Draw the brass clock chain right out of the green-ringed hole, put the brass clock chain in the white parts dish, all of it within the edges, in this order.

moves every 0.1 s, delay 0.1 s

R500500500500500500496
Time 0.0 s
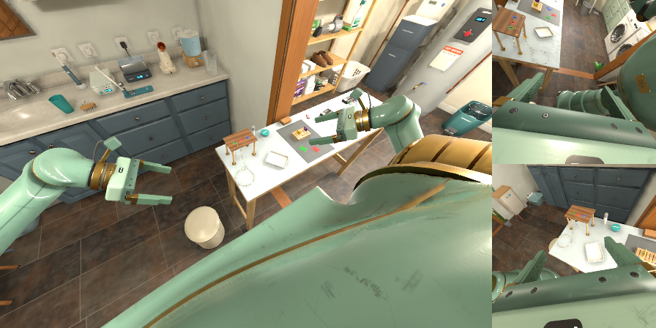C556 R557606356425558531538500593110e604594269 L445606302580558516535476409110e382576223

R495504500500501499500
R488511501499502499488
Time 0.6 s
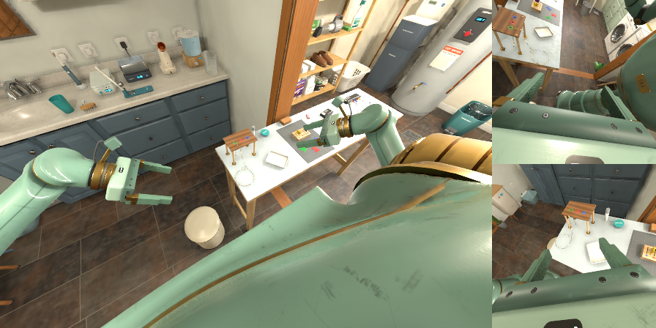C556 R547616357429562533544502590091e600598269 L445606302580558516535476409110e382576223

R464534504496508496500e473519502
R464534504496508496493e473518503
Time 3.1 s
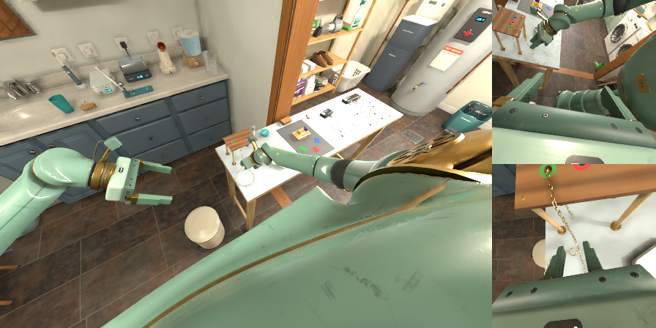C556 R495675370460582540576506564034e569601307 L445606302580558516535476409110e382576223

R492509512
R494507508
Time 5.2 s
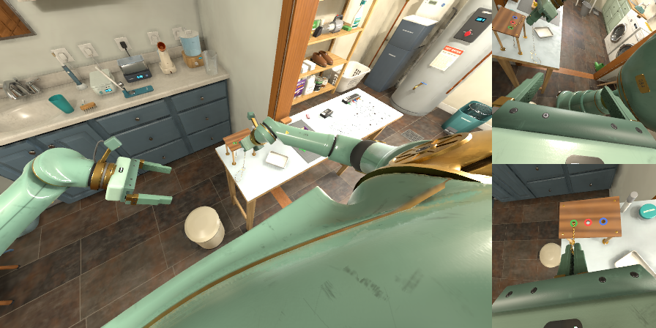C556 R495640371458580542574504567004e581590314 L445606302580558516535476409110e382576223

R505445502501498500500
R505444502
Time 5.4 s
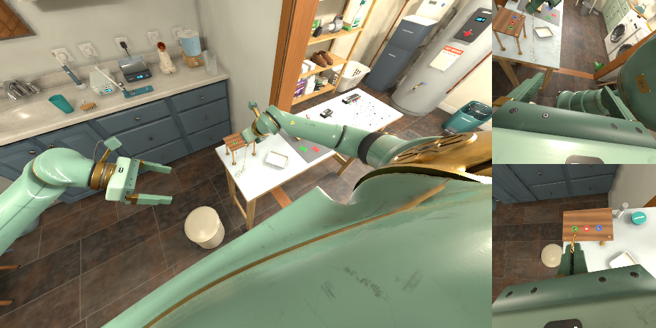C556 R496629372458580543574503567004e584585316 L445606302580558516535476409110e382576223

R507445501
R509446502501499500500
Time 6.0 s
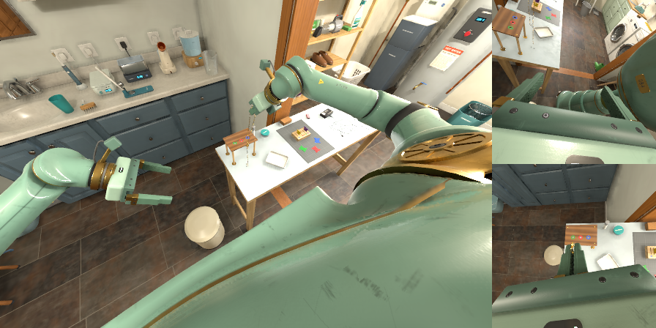C556 R505597374456579543571502570004e593567321 L445606302580558516535476409110e382576223

R550482509501499500500
R552491509501498500500
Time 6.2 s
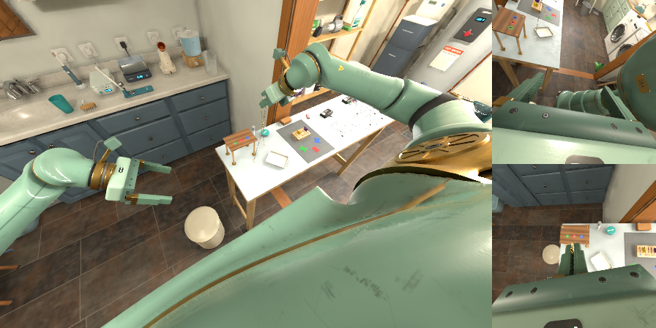C556 R515592375456579543571501571004e600560319 L445606302580558516535476409110e382576223

R548496508
R542498507501499500500
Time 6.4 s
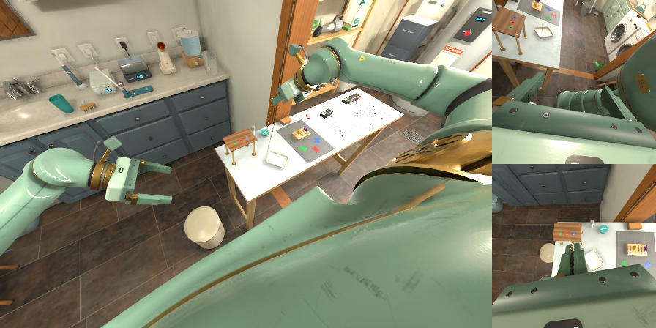C556 R525591377455578543570501572004e608549314 L445606302580558516535476409110e382576223

R534499506
R529498506
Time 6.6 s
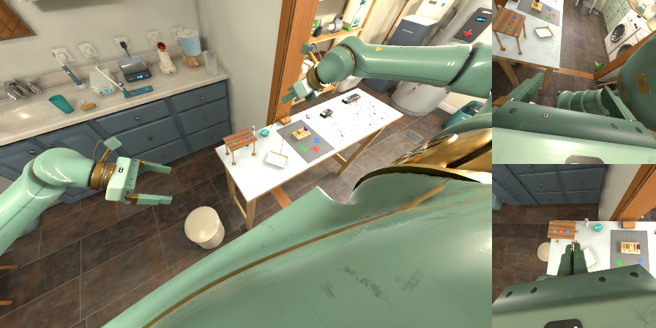C556 R533591379455578543569500572004e612536310 L445606302580558516535476409110e382576223

R522499504500499500500
R516500502
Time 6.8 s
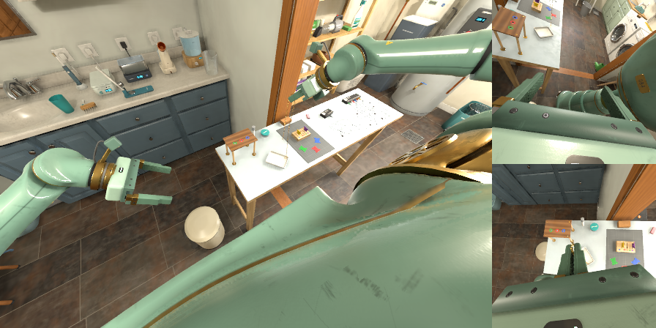C556 R539590380455578543569500572004e613527308 L445606302580558516535476409110e382576223

R509500501
hold
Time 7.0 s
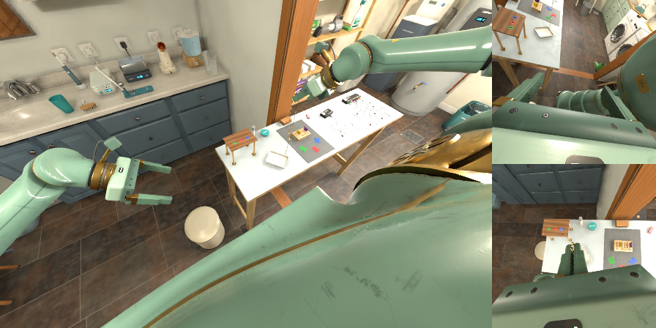C556 R542590381455578543569500573004e613524306 L445606302580558516535476409110e382576223

hold
hold
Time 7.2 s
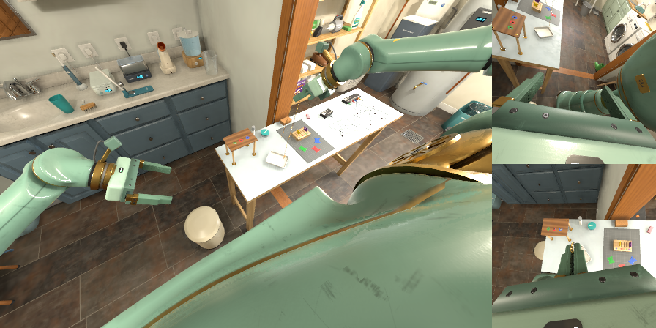C556 R542590381455578543569500573004e613524306 L445606302580558516535476409110e382576223

hold
hold
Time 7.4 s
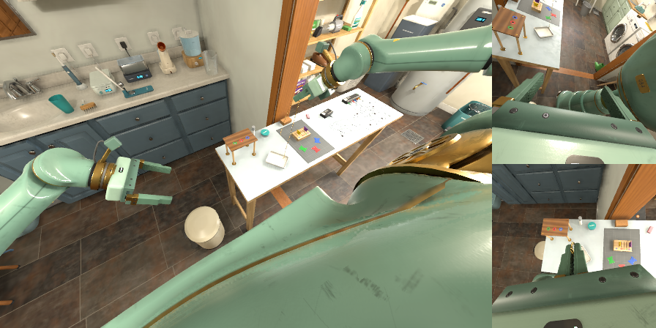C556 R542590381455578543569500573004e613524306 L445606302580558516535476409110e382576223

R500499499
hold
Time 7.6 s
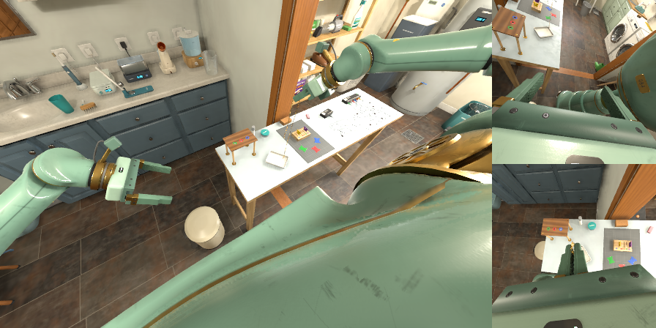C556 R542590381455578543569500573004e613524306 L445606302580558516535476409110e382576223

hold
hold
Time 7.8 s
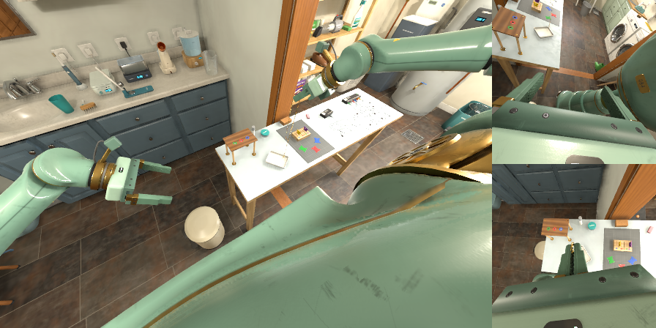C556 R542590381455578543569500573004e613524306 L445606302580558516535476409110e382576223

hold
hold
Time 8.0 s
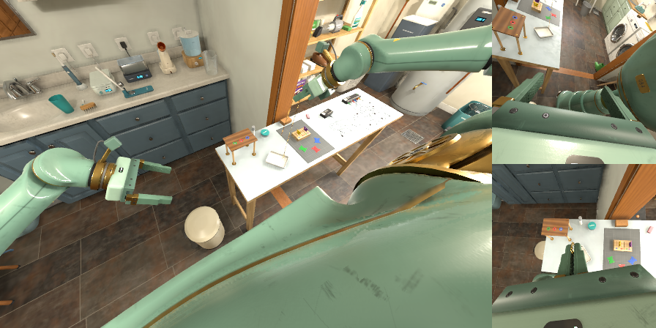C556 R542590381455578543569500573004e613524306 L445606302580558516535476409110e382576223

hold
hold
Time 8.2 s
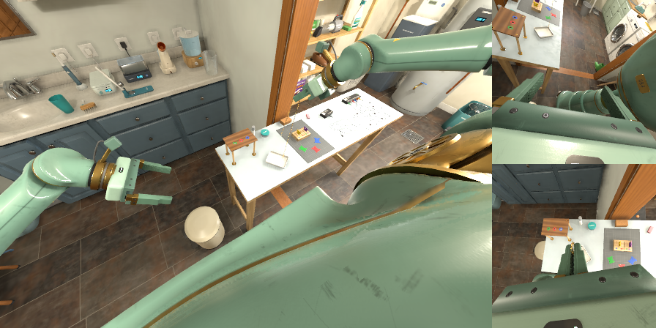C556 R542590381455578543569500573004e613524306 L445606302580558516535476409110e382576223

hold
hold
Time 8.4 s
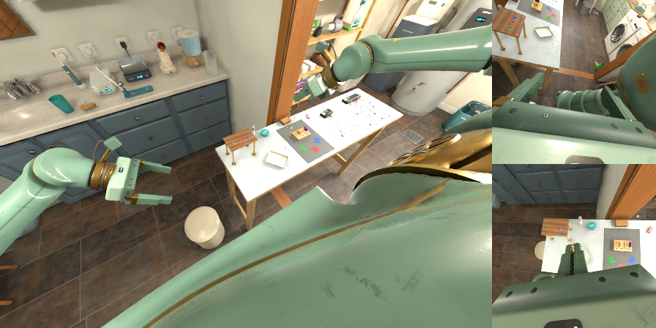C556 R542590381455578543569500573004e613524306 L445606302580558516535476409110e382576223

hold
hold
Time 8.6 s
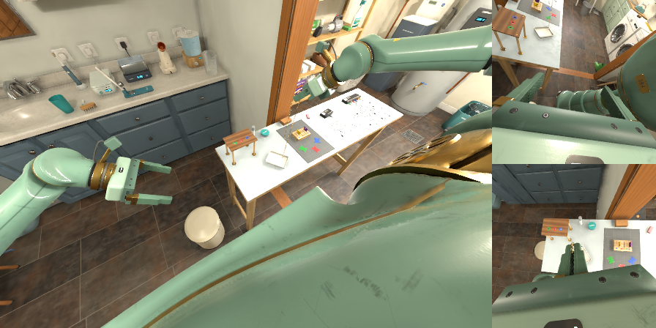C556 R542590381455578543569500573004e613524306 L445606302580558516535476409110e382576223

hold
hold
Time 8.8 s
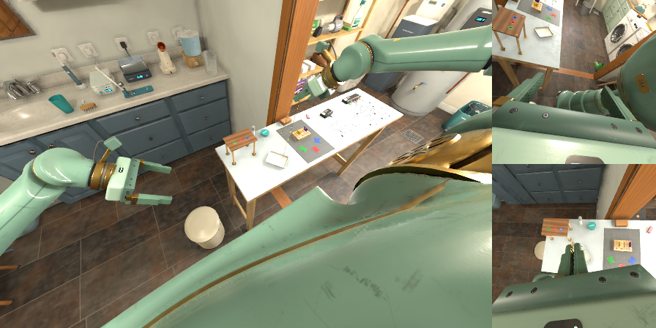C556 R542590381455578543569500573004e613524306 L445606302580558516535476409110e382576223

hold
hold
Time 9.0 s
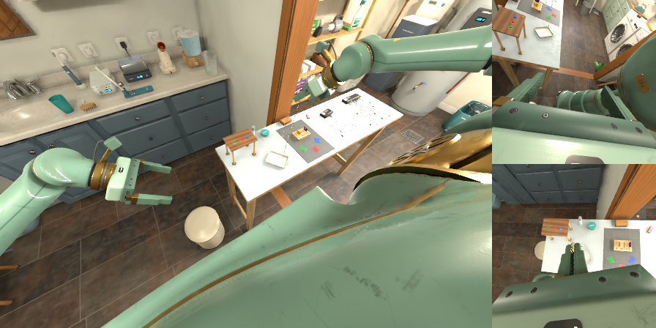C556 R542590381455578543569500573004e613524306 L445606302580558516535476409110e382576223

hold
hold
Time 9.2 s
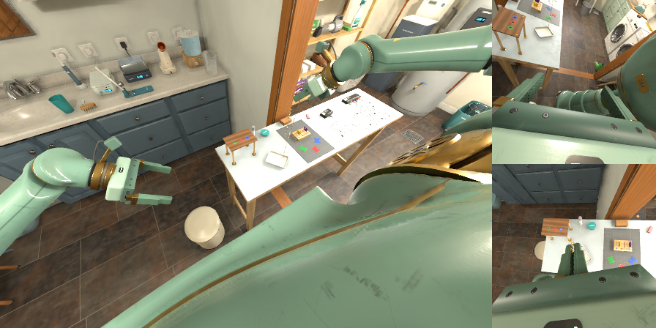C556 R542590381455578543569500573004e613524306 L445606302580558516535476409110e382576223

hold
hold
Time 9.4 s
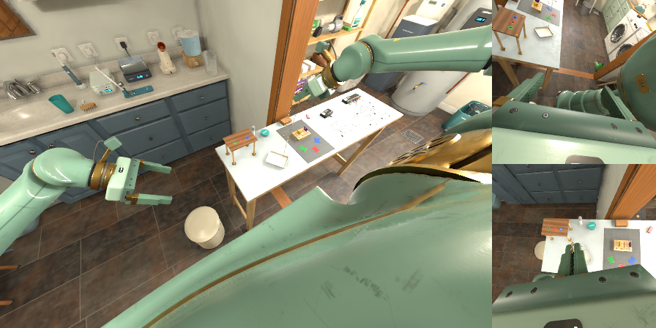C556 R542590381455578543569500573004e613524306 L445606302580558516535476409110e382576223

hold
hold
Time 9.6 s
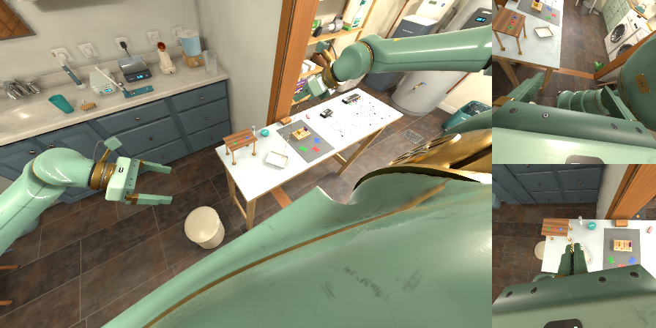C556 R542590381455578543569500573004e613524306 L445606302580558516535476409110e382576223

hold
hold
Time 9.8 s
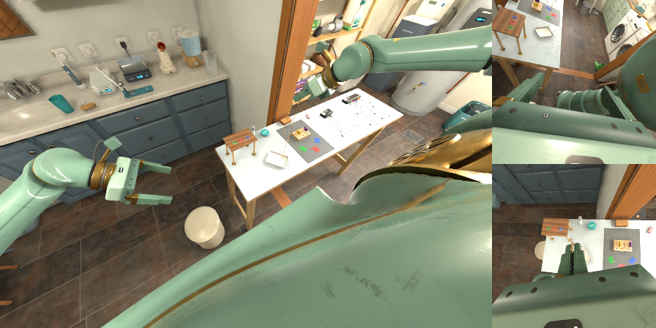C556 R542590381455578543569500573004e613524306 L445606302580558516535476409110e382576223

hold
hold
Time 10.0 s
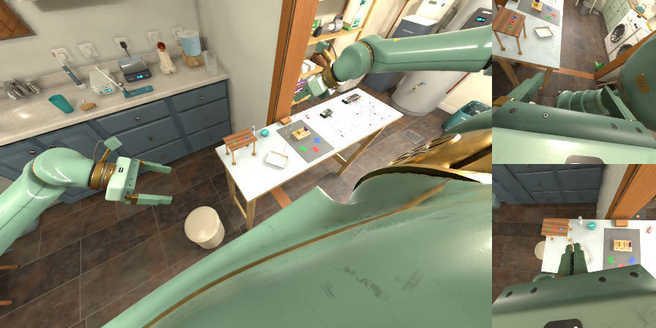C556 R542590381455578543569500573004e613524306 L445606302580558516535476409110e382576223

hold
hold
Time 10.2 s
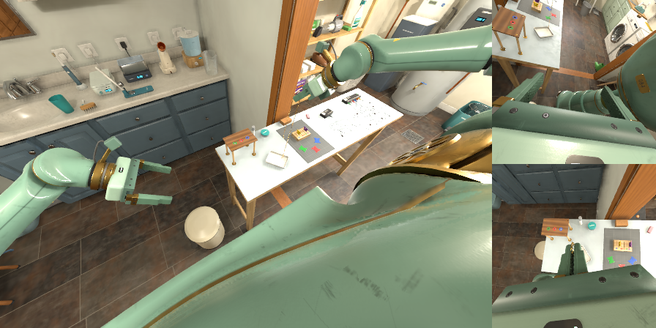C556 R542590381455578543569500573004e613524306 L445606302580558516535476409110e382576223

hold
hold
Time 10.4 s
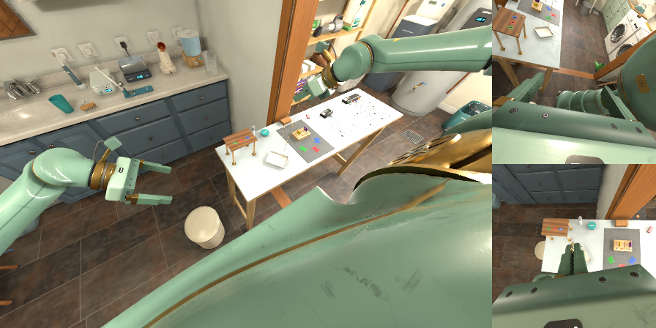C556 R542590381455578543569500573004e613524306 L445606302580558516535476409110e382576223

hold
hold
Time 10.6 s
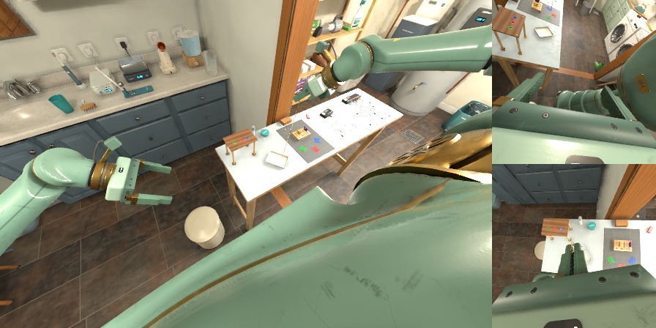C556 R542590381455578543569500573004e613524306 L445606302580558516535476409110e382576223

hold
hold
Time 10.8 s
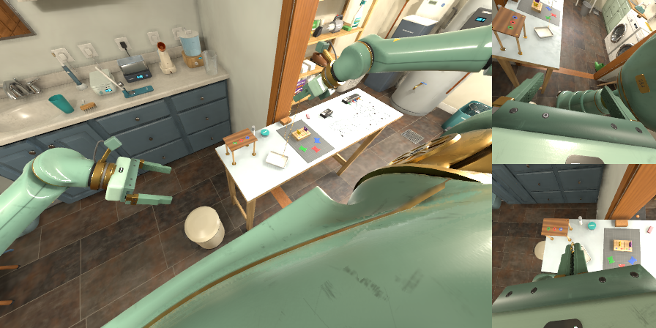C556 R542590381455578543569500573004e613524306 L445606302580558516535476409110e382576223

hold
hold
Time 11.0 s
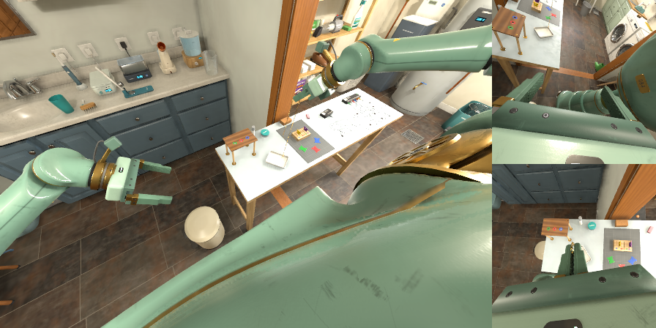C556 R542590381455578543569500573004e613524306 L445606302580558516535476409110e382576223

hold
hold
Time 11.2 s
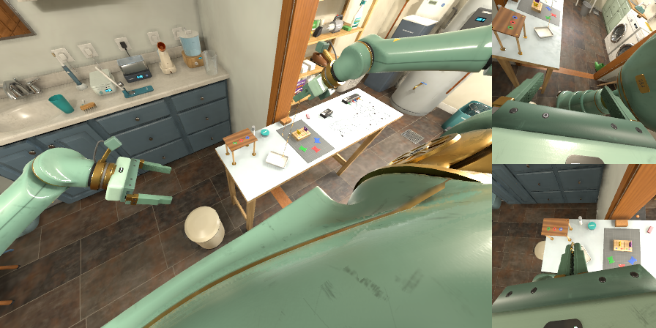C556 R542590381455578543569500573004e613524306 L445606302580558516535476409110e382576223

hold
hold
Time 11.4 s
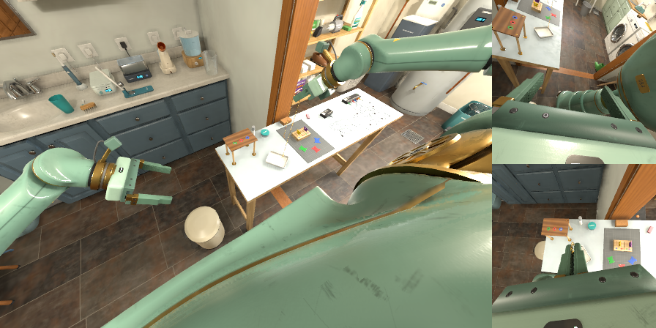C556 R542590381455578543569500573004e613524306 L445606302580558516535476409110e382576223

hold
R500509499
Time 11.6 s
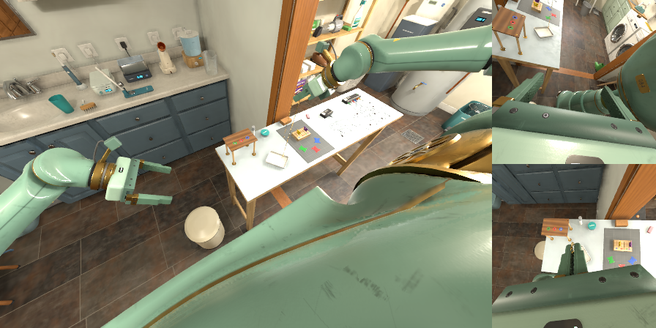C556 R542590381455578543569500573004e613524306 L445606302580558516535476409110e382576223

R499520499
R498532500
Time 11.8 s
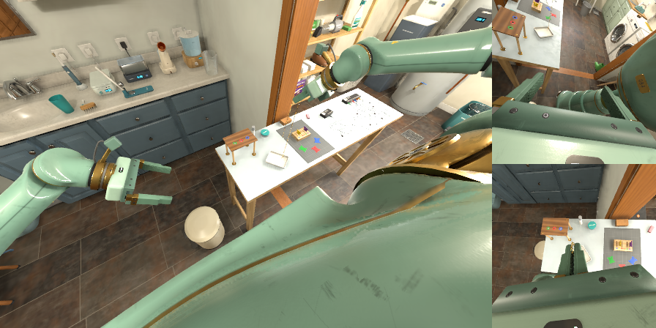C556 R542593380455578543569500573004e613525306 L445606302580558516535476409110e382576223

R498540500499500499500
R498543500
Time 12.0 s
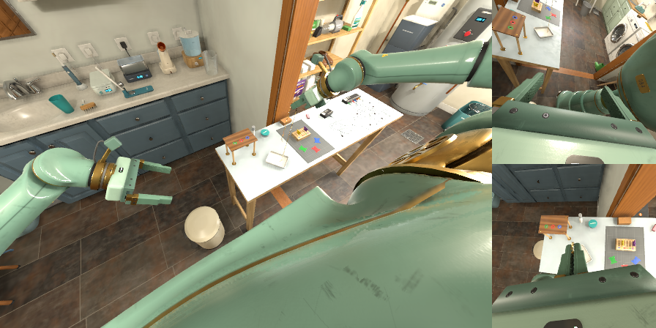C556 R541600381455578543569500573004e613529308 L445606302580558516535476409110e382576223

R498544500499500499500
R498545500 L500499499
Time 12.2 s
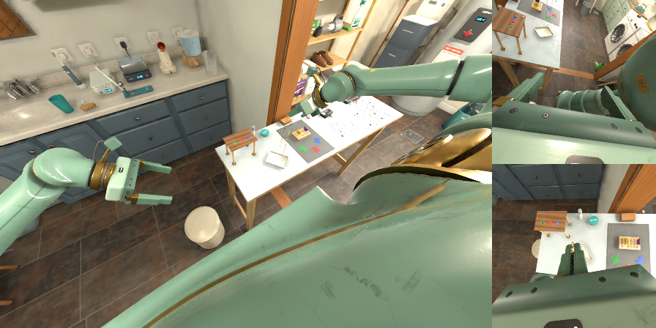C556 R541610381455579542569500573004e612536309 L445606302580558516535476409110e382576223

R498545500499500498500
R498545499
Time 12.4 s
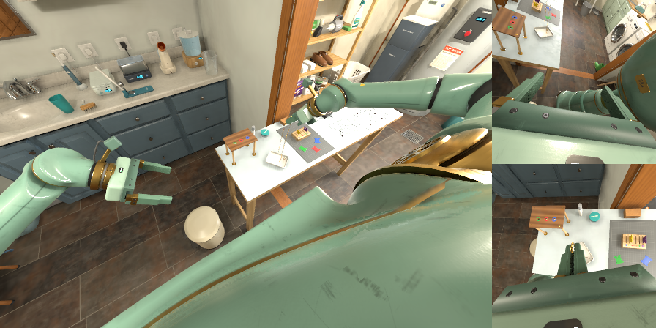C556 R540619381455580541568501573004e611544311 L445606302580558516535476409110e382576223

R498544500
R498544500500501499500
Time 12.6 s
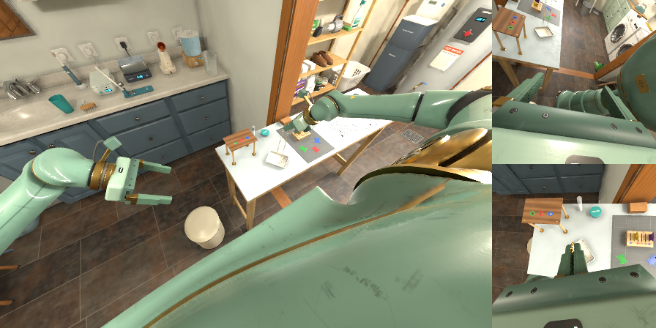C556 R540629381456580540568500573004e610552311 L445606302580558516535476409110e382576223

R498544500499501498500
R498544500
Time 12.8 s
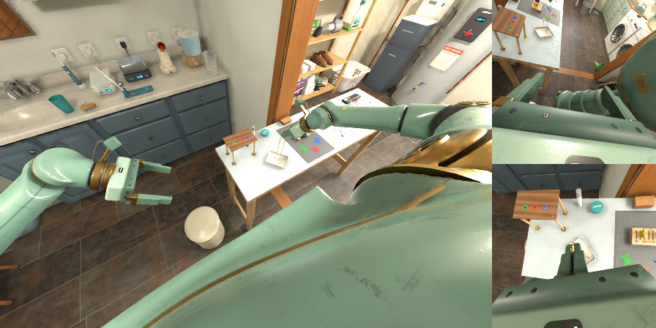C556 R539638381457581540569500573004e607560311 L445606302580558516535476409110e382576223

R498544500499500499500
R498544500499500499500
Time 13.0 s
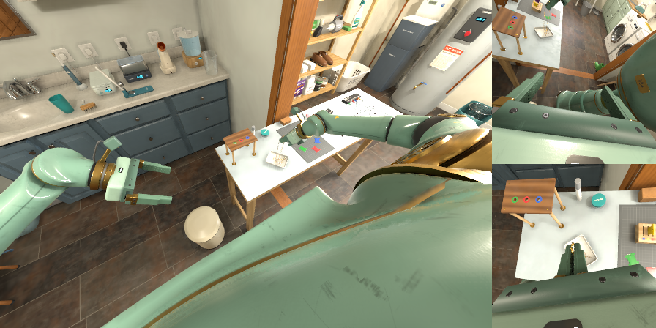C556 R539648381458582540569500572004e605567311 L445606302580558516535476409110e382576223

R498544500499500498500
R498544500
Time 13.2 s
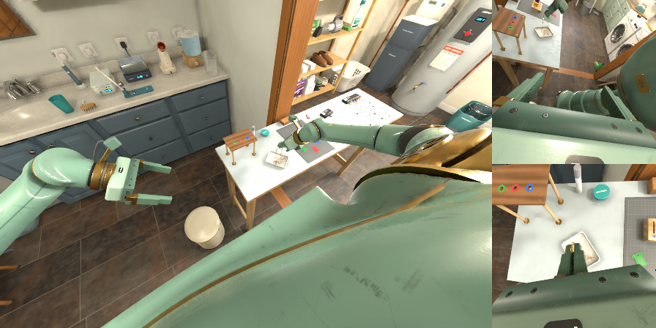C556 R538657381458582539569501573004e601574311 L445606302580558516535476409110e382576223

R498544500
R498538500500500499500
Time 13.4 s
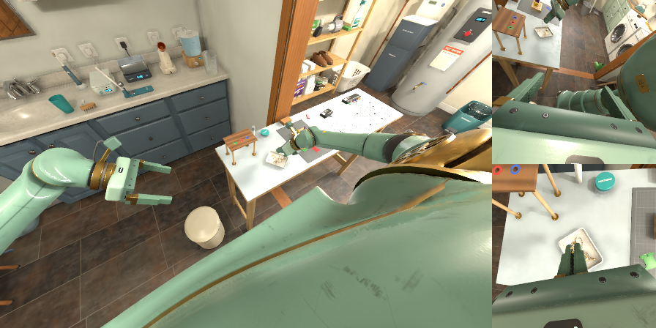C556 R538667381459583538569500573004e596580310 L445606302580558516535476409110e382576223

R499532500499500499500
R500523500
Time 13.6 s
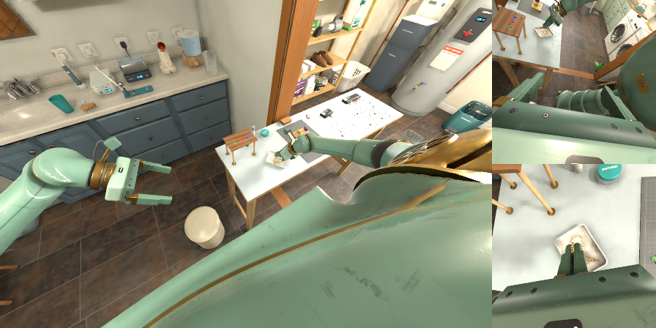C556 R537675381460583538569500573004e591585310 L445606302580558516535476409110e382576223

R500516501
R500509500
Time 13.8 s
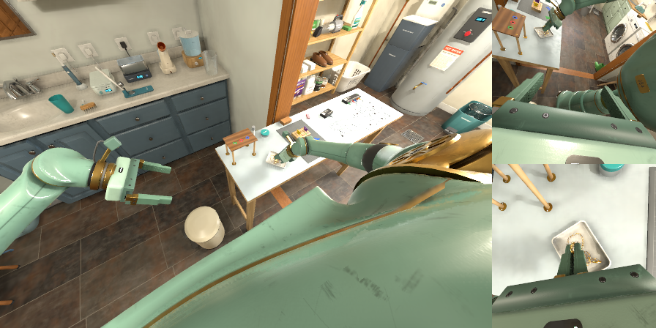C556 R537679381460584537569501573004e587588310 L445606302580558516535476409110e382576223

hold
R501499500500500499500
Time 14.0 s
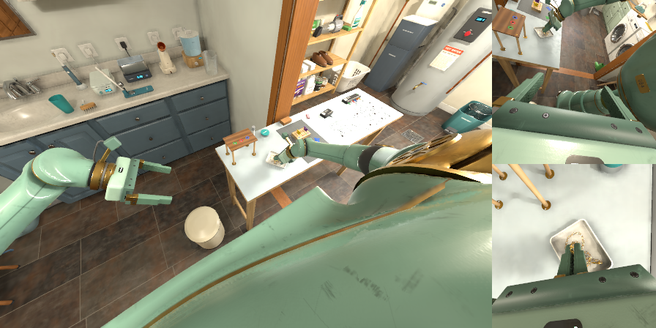C556 R537681381460584538569500573004e585590310 L445606302580558516535476409110e382576223

hold
R500499500
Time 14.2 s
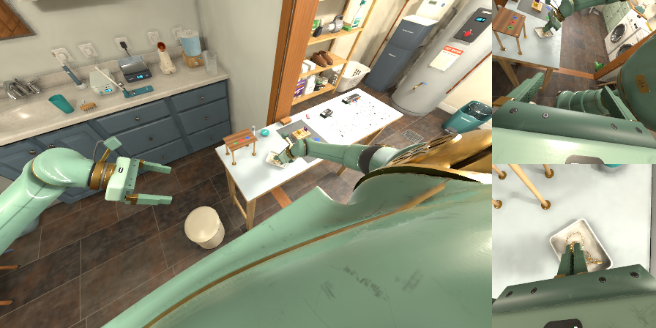C556 R537681381460584538569500573004e585590310 L445606302580558516535476409110e382576223

R500500500500500500520
hold
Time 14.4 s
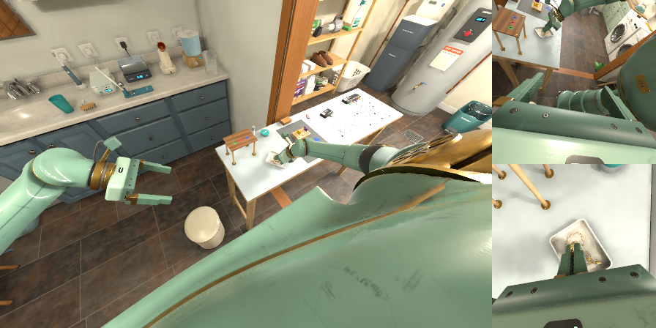C556 R537681381461584537569500573004e586590310 L445606302580558516535476409110e382576223

hold
hold
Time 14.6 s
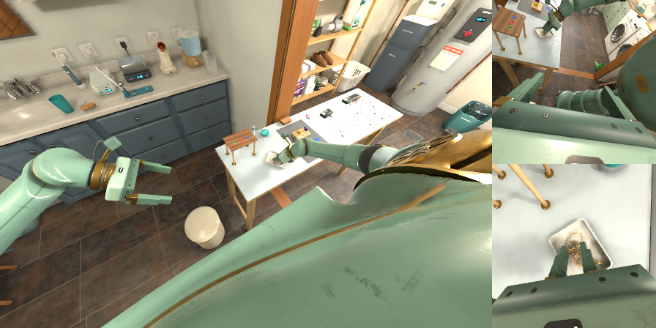C556 R537681381461584537569500573024e585590310 L445606302580558516535476409110e382576223

R500498499500500500504
R503491496
